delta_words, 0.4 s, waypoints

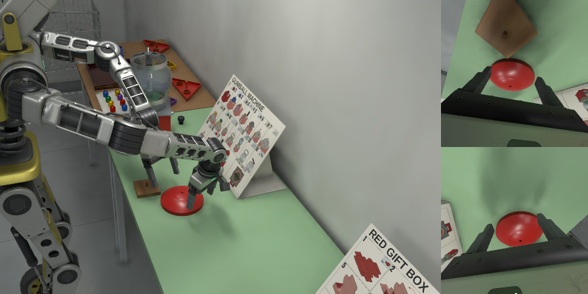R -13 967 1188, -16 98 13, -62 0 -79, 92. L -134 959 1281, 29 93 -23, 62 0 79, 92. Base. Camera 1024, 3 54 84, 100 -5 0

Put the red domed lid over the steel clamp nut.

R left 6 down 43 away 5 L right 3 down 50 near 2 tipaway 0
